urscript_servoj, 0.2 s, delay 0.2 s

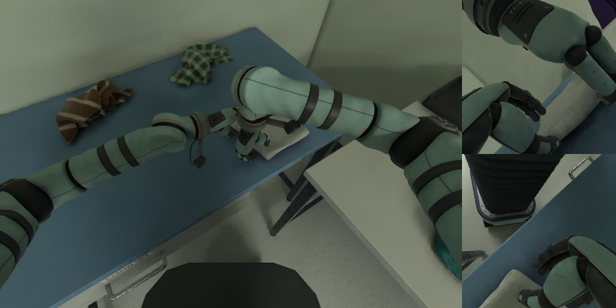R joints 72 33 -59 101 113 -121 -3, 456 -73 840, 30 -50 -81, -43 69 -58, 32, tips 13 17 104, 18 62 105, 4 62 105. L joints 50 39 -52 102 51 -24 15, 527 -26 841, 31 -50 -81, -42 69 -58, 32, tips 13 -17 104, 18 -62 105, 4 -62 105. Torso joints 194. Base. Head 0 48. Camera 167 0 1298, 52 0 -86, 0 -100 0
servoj([1.2638, 0.5816, -1.0273, 1.7670, 1.9642, -2.1167, -0.0579]) # right
rq_move(153) # right
set_thumb([0.013, 0.017, 0.104]) # right
set_index([0.018, 0.062, 0.105]) # right
set_middle([0.004, 0.062, 0.105]) # right
servoj([0.8641, 0.6781, -0.9063, 1.7874, 0.8976, -0.4242, 0.2573]) # left
rq_move(152) # left
set_thumb([0.013, -0.017, 0.104]) # left
set_index([0.018, -0.062, 0.105]) # left
set_middle([0.004, -0.062, 0.105]) # left
set_torso([0.194])
set_base([0.000, 0.000, 0.0000])
set_head([-0.0004, 0.8389])

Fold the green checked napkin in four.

servoj([1.2887, 0.5670, -1.0390, 1.7751, 1.9816, -2.1146, -0.0248]) # right
rq_move(154) # right
set_thumb([0.013, 0.016, 0.104]) # right
servoj([0.8535, 0.7135, -0.8920, 1.8380, 0.9065, -0.4579, 0.2822]) # left
rq_move(154) # left
set_thumb([0.013, -0.016, 0.104]) # left
set_index([0.018, -0.061, 0.105]) # left
set_base([0.000, 0.000, -0.0003])
